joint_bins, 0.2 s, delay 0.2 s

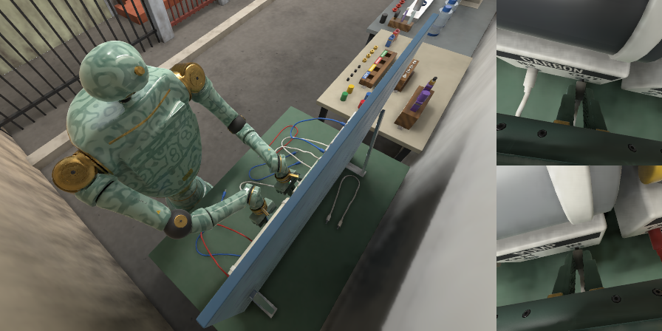R joints 65 -5 -101 59 57 -77 113, 527 47 855, 51 -5 -86, -12 -99 -1, 13. L joints 24 18 -24 87 39 -83 41, 542 220 857, 50 -4 -87, -11 -99 -2, 13. Torso joints 415. Base. Camera 647 -222 1859, -32 40 -86, 84 54 -6

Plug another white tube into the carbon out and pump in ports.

128 128 128 128 128 128 128 0 128 128 128 128 128 128 128 0 128 128 128 128
